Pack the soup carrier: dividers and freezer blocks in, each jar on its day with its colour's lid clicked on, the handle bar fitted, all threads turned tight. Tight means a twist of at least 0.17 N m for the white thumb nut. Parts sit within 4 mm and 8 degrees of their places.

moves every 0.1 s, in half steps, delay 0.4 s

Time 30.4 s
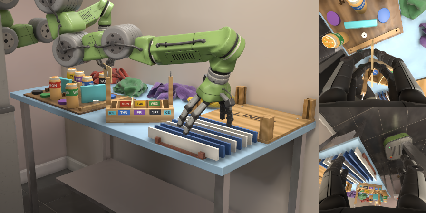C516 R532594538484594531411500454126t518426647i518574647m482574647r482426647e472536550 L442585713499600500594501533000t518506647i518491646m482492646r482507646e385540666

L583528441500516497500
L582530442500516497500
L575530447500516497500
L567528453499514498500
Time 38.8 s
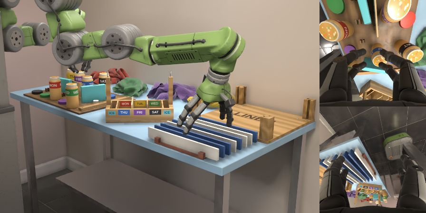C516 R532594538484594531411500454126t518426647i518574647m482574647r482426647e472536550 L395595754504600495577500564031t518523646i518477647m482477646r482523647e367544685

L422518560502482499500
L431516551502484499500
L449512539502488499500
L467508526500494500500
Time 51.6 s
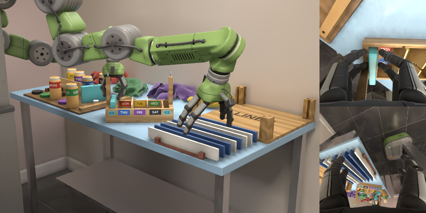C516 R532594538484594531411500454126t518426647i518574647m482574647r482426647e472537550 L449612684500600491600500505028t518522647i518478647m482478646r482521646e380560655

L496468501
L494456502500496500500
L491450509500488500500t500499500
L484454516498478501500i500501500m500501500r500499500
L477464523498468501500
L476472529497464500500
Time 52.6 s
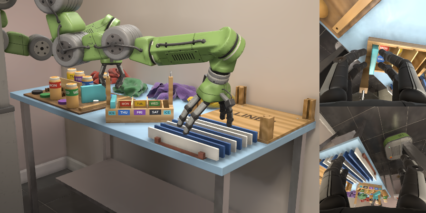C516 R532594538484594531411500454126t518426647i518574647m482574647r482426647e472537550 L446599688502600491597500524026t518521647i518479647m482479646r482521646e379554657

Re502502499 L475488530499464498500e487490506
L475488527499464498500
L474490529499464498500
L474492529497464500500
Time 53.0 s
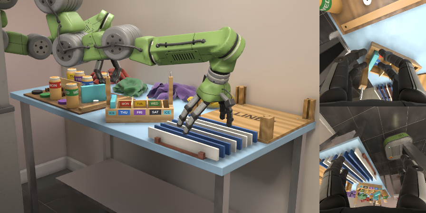C516 R532594538484594531411500454126t518426647i518574647m482574647r482426647e472537550 L441595695505599491587500549026t518521647i518479647m482479646r482521646e376555659

L476492529497464500500
L476492529499464498500
L475492530502464499500
L474492529500464500500
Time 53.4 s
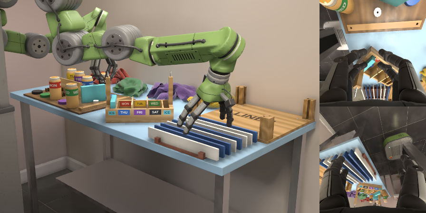C516 R532594538484594531411500454126t518426647i518574647m482574647r482426647e472537550 L437593700509599491573500569026t518521647i518479647m482479646r482521646e374554659

L475492527499462498500
L476492529499464498500
L476492529500464497500
L476492529500464497500
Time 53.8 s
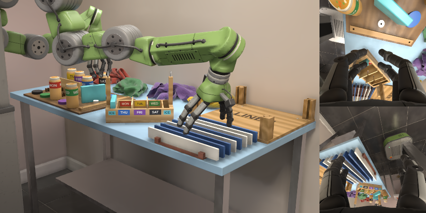C516 R532594538484594531411500454126t518426647i518574647m482574647r482426647e472537550 L431591708512599494548500588026t518521647i518479647m482479646r482521646e372555661

L475494527499464498500
L475492530500464500500
L475492530502464499500
L476492529500464497500
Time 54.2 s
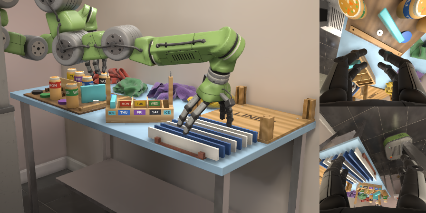C516 R532594538484594531411500454126t518426647i518574647m482574647r482426647e472537550 L427590714515599497522500597026t518521647i518479647m482479646r482521646e370557662

L475494527500464497500
L477494526502466499500
L479494522502470499500
L488496514500482500500
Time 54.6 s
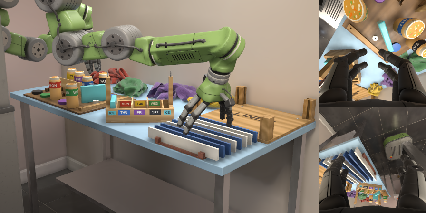C516 R532594538484594531411500454126t518426647i518574647m482574647r482426647e472537550 L422588721516599501495500600026t518521647i518479647m482479646r482521646e369559664

L493498505
hold
hold
B501497505
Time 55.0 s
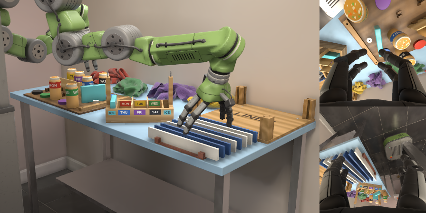C516 R532594538484594531411500454126t518426647i518574647m482574647r482426647e472537550 L418587726517598505472500596026t518521647i518479647m482479646r482521646e369560666

B505489519
B510478537
B514471549
B514470550
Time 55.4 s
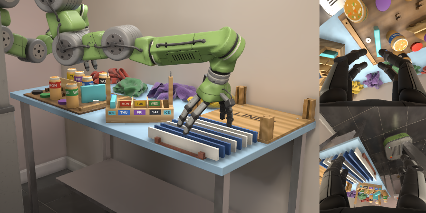C516 R533594538484594531412500453126t518426647i518574647m482574647r482426647e472537550 L417587726516598505470500595026t518521647i518479647m482479646r482521646e369559666

B512475541
B507485524
hold
hold
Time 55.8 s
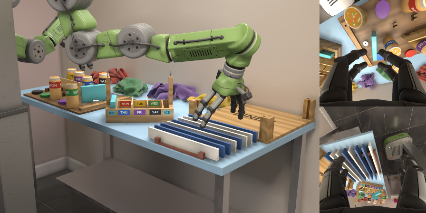C516 R547593553481594529417500444126t518426647i518574647m482574647r482426647e484537557 L411587727516598507460500592026t518521647i518479647m482479646r482521646e370559662

hold
hold
hold
hold
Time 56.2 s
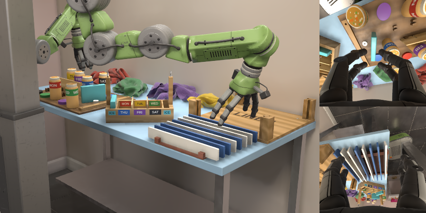C516 R556594562479594527421500439126t518426647i518574647m482574647r482426647e493537563 L410587727515598508454500589026t518521647i518479647m482479646r482521646e371560659

hold
hold
hold
hold
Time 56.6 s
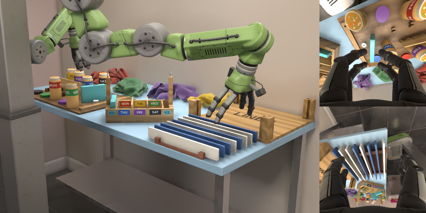C516 R555594562479594527421500439126t518426647i518574647m482574647r482426647e494537563 L409587727515599508455500589026t518521647i518479647m482479646r482521646e372560659

L496514498
L499532498e498514494
L497548500e494518487
L494558499
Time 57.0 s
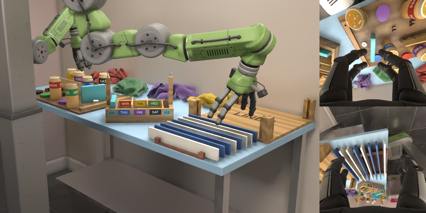C516 R555594562479594528421500439126t518426647i518574647m482574647r482426647e494537563 L409587727515598508455500589026t518521647i518479647m482479646r482521646e372559659

L493554500
L493538500500500497500
L494520499
hold
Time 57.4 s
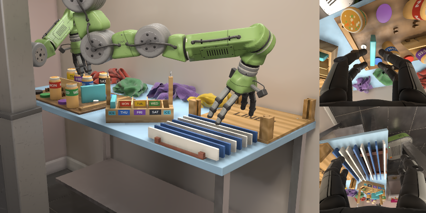C516 R555594562479594528421500439126t518426647i518574647m482574647r482426647e494537563 L409595727515599508455500589026t518521647i518479647m482479646r482521646e371562658

hold
hold
hold
L498510501
